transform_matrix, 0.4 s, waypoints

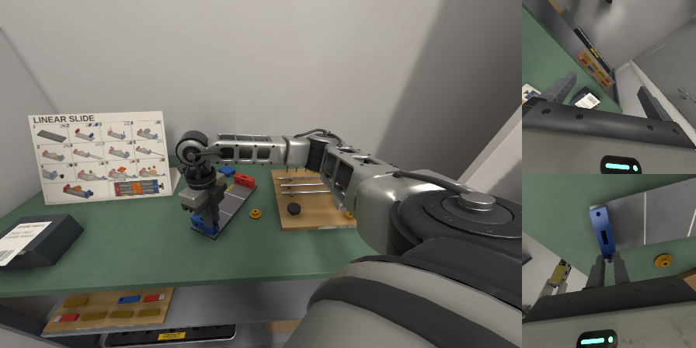R 420 -174 68, -9 3 -100, 36 -93 -6, 16. L 420 262 301, 0 0 -100, 0 100 0, 110. Base. Head -43 36. Camera 104 -60 445, 59 -55 -59, -68 -73 0
right matrix: 0.929 0.359 -0.086 0.420 0.362 -0.932 0.026 -0.174 -0.070 -0.055 -0.996 0.068; gripper: 0.016
left matrix: -1.000 -0.001 0.000 0.420 -0.001 1.000 0.000 0.262 0.000 0.000 -1.000 0.301; gripper: 0.110
base: 0.000 0.000 0.000
head: -0.749 0.628

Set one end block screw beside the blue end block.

right matrix: 0.933 0.361 -0.005 0.420 0.361 -0.933 0.002 -0.174 -0.004 -0.003 -1.000 0.064
left matrix: -1.000 -0.001 0.000 0.421 -0.001 1.000 0.000 0.262 0.000 0.000 -1.000 0.301
